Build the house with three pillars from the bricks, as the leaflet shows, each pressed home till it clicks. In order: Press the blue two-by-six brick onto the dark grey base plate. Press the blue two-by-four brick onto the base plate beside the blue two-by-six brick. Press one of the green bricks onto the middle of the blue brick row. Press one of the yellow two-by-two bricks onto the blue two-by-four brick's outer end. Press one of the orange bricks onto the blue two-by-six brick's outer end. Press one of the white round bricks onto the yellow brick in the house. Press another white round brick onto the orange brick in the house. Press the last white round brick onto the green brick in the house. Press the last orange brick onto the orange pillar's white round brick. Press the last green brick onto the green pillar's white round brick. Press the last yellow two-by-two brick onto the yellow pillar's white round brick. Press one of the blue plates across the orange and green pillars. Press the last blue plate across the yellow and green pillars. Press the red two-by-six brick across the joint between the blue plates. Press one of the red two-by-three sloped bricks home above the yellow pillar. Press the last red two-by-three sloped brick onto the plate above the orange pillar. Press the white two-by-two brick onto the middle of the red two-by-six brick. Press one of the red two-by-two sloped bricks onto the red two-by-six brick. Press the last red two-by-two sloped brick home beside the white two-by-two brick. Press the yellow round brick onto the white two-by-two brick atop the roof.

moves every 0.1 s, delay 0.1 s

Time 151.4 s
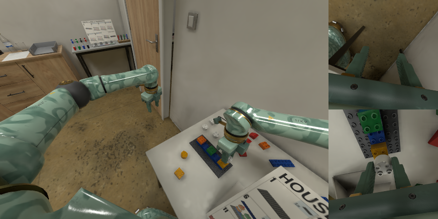C545 R560619297513597478584501554030e609549266 L478618369500600500562500579052e422558325

R497506500
hold
hold
hold
R503501498500501500500
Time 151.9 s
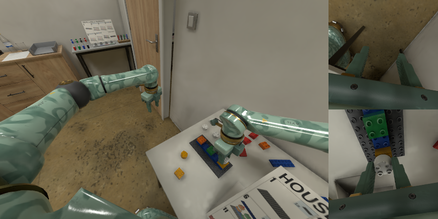C545 R559621297512597479584501554030e608550266 L478618369500600500562500579052e422558325

R505503497501502500500
R504504497
R501503499500501500500
R499502500
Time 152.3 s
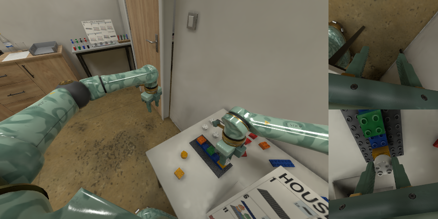C545 R560623296512597479585501552030e609551265 L478618369500600500562500579052e421558325

R499502500
R500505499
R500508499
hold
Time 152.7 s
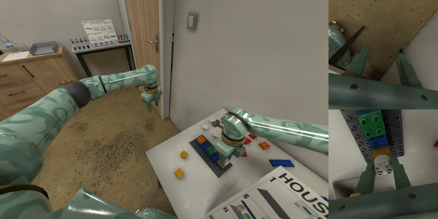C545 R560623296512597479585501552030e609551265 L478618369500600500562500579052e422558325

R500505499
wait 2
R500502499
R500499499
hold
R500499500500500500522
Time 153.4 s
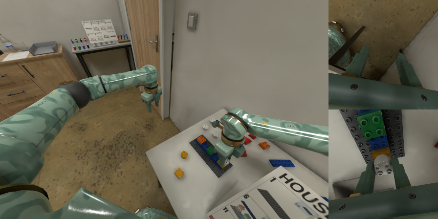C545 R560624296512597479585501552030e609552265 L478619369500600500562500579052e422558325

hold
hold
hold
R500499499
hold
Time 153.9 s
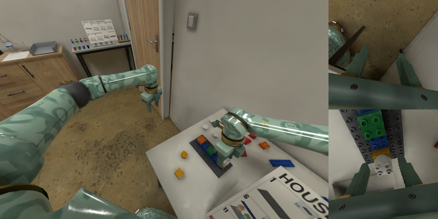C545 R560624296512597479585501552052e609552265 L478618369500600500562500579052e421558325

hold
hold
R499492501
R498483503501500500500
R493478512502500501500
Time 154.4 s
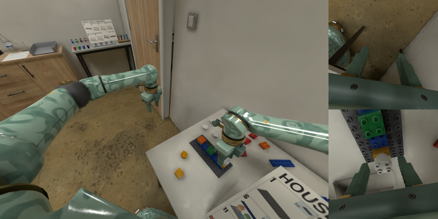C545 R560621296512597479585501552052e609551265 L478618369500600500562500579052e421558325

R488480522503501502500
R483491532505502503500
R482502540506502503500
R489509544506502503500
